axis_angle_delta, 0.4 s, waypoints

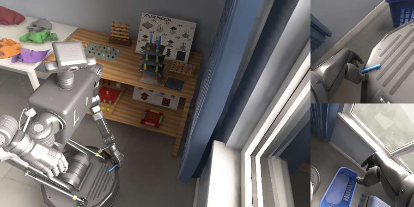R 207 -337 1030, 0 0 -100, 100 8 0, 23, tips 15 20 125, 15 73 125, 7 44 74, -10 40 66, -22 39 59. L 206 137 266, -8 -16 -98, -94 35 1, 22, tips 15 -22 124, 15 -72 125, 6 -44 74, -10 -40 66, -21 -39 59. Base. Camera 577 -651 1757, -12 70 -70, 97 25 8

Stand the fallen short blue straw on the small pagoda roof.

right position: 0.0 0.0 0.0; gripper: 2.3; thumb: 0.0 0.0 0.0; index: 0.0 0.0 0.0; middle: 0.0 0.0 0.0; ring: 0.0 0.0 0.0; little: 0.0 0.0 0.0
left position: 0.0 0.0 0.0; gripper: 6.0; thumb: 0.0 2.9 0.0; index: 0.0 -2.5 0.1; middle: 0.0 0.0 0.0; ring: 0.0 0.0 0.0; little: 0.0 0.0 0.0
base: 0.0 0.0 0.0
